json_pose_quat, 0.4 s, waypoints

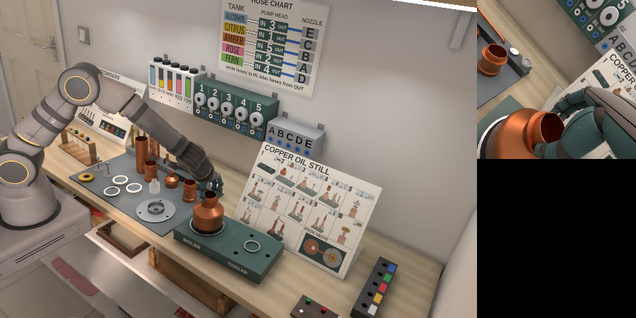R 459 -294 925, 0 0 -100, 100 0 0, 39, tips 13 13 104, 20 64 105, 5 64 105. Base. Camera -276 -867 1590, 73 48 -49, 59 -81 9
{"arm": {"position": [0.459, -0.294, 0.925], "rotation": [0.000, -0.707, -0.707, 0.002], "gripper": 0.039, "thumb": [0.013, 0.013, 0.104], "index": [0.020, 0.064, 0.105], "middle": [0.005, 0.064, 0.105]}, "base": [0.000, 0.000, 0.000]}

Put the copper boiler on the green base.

{"arm": {"position": [0.459, -0.294, 0.914], "gripper": 0.024, "thumb": [0.015, 0.038, 0.098], "index": [0.018, 0.050, 0.102], "middle": [0.005, 0.054, 0.102]}}
